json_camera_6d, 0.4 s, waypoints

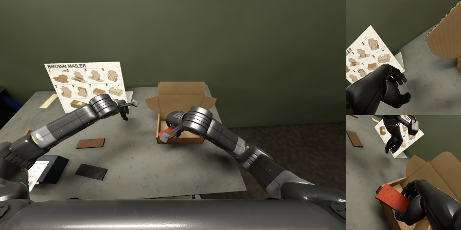R 4 70 540, 0 60 80, -53 -68 51, 44, tips 15 17 124, 21 77 126, 4 77 125, -12 77 122, -27 74 109. L -252 2 627, 0 60 80, 23 78 -58, 29, tips 15 -25 124, 21 -69 126, 4 -69 125, -12 -69 122, -27 -72 110. Base. Head 0 52. Camera 617, 0 -59 -80
{"right": {"position": [0.004, 0.070, 0.540], "rotation": [-0.846, 0.429, -0.317, -0.533, -0.678, 0.507], "gripper": 0.044, "thumb": [0.015, 0.017, 0.124], "index": [0.021, 0.077, 0.126], "middle": [0.004, 0.077, 0.125], "ring": [-0.012, 0.077, 0.122], "little": [-0.027, 0.074, 0.109]}, "left": {"position": [-0.252, 0.002, 0.627], "rotation": [0.974, -0.179, 0.139, 0.227, 0.781, -0.582], "gripper": 0.029, "thumb": [0.015, -0.025, 0.124], "index": [0.021, -0.069, 0.126], "middle": [0.004, -0.069, 0.125], "ring": [-0.012, -0.069, 0.122], "little": [-0.027, -0.072, 0.110]}, "base": [0.000, 0.000, 0.000], "head": [0.000, 0.908]}

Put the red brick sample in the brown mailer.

{"right": {"position": [0.027, 0.047, 0.556], "rotation": [-0.968, 0.202, -0.149, -0.251, -0.780, 0.574], "gripper": 0.030, "thumb": [0.015, 0.040, 0.119], "index": [0.021, 0.063, 0.123], "middle": [0.004, 0.070, 0.123], "ring": [-0.013, 0.073, 0.121], "little": [-0.028, 0.074, 0.109]}, "left": {"position": [-0.252, 0.002, 0.627], "rotation": [0.974, -0.179, 0.140, 0.227, 0.781, -0.582], "gripper": 0.030, "thumb": [0.015, -0.024, 0.125], "index": [0.021, -0.070, 0.125], "middle": [0.004, -0.069, 0.125], "ring": [-0.012, -0.069, 0.122], "little": [-0.027, -0.072, 0.110]}, "base": [0.000, 0.000, 0.000], "head": [-0.002, 0.907]}
